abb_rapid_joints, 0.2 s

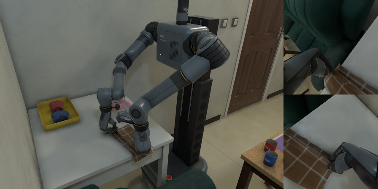R joints 55 9 -65 65 54 -82 58, 524 83 798, -60 -1 -80, 80 8 -60, 0, tips 15 42 123, 24 49 124, 6 50 126, -13 47 121. L joints 83 72 -118 108 83 -53 127, 499 293 819, -20 -48 -85, -20 -83 51, 0, tips 10 -54 119, 23 -37 119, 6 -60 130, -13 -48 120. Torso joints 685. Base. Camera 861 925 1477, -46 -76 -46, -86 51 0
T_ROB_R: MoveAbsJ [55.1,8.7,-64.5,65.4,54.5,-81.6,58.2], vmax, fine, tool0;
T_ROB_R: g_MoveTo 0.0;
T_ROB_R: Set_thumb [14.8,41.7,122.9];
T_ROB_R: Set_index [23.6,48.8,124.4];
T_ROB_R: Set_middle [5.6,50.1,125.8];
T_ROB_R: Set_ring [-12.6,47.1,121.2];
T_ROB_L: MoveAbsJ [83.2,71.8,-117.8,108.3,83.2,-52.7,127.3], vmax, fine, tool0;
T_ROB_L: g_MoveTo 0.0;
T_ROB_L: Set_thumb [10.1,-54.4,118.6];
T_ROB_L: Set_index [22.6,-36.9,119.2];
T_ROB_L: Set_middle [5.6,-60.4,129.6];
T_ROB_L: Set_ring [-12.6,-47.5,120.5];
Set_torso [684.6];
Set_base [0.0,0.0,0.0];

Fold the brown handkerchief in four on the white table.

T_ROB_R: MoveAbsJ [54.6,9.5,-64.4,66.4,54.5,-81.7,58.1], vmax, fine, tool0;
T_ROB_R: Set_thumb [22.7,78.8,101.8];
T_ROB_R: Set_index [21.8,25.5,112.3];
T_ROB_R: Set_middle [5.6,35.8,117.4];
T_ROB_R: Set_ring [-13.0,47.0,121.3];
T_ROB_L: MoveAbsJ [83.2,71.3,-117.6,108.4,83.2,-53.0,127.9], vmax, fine, tool0;
T_ROB_L: g_MoveTo 0.2;
T_ROB_L: Set_thumb [21.2,-78.2,104.6];
T_ROB_L: Set_index [21.9,-27.8,113.8];
T_ROB_L: Set_middle [5.6,-37.0,117.5];
T_ROB_L: Set_ring [-12.6,-47.9,120.5];
